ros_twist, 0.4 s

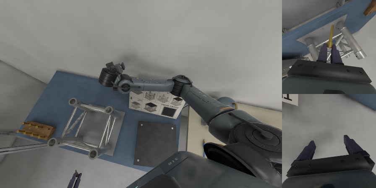R 618 -74 1095, 69 -29 -67, 25 96 -16, 94. L 187 412 902, 73 -31 -60, 67 47 58, 17. Base. Camera 209 -28 1613, 32 -18 -93, -49 -87 0

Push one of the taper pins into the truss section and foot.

right_twist: {linear: {x: 0.000, y: 0.000, z: 0.000}, angular: {x: 0.00, y: 0.00, z: 0.00}}
right_gripper: {position: 0.094}
left_twist: {linear: {x: -0.137, y: -0.193, z: -0.031}, angular: {x: 0.50, y: 0.15, z: -0.41}}
left_gripper: {position: 0.010}
cmd_vel: {linear: {x: 0.000, y: 0.000}, angular: {z: 0.000}}
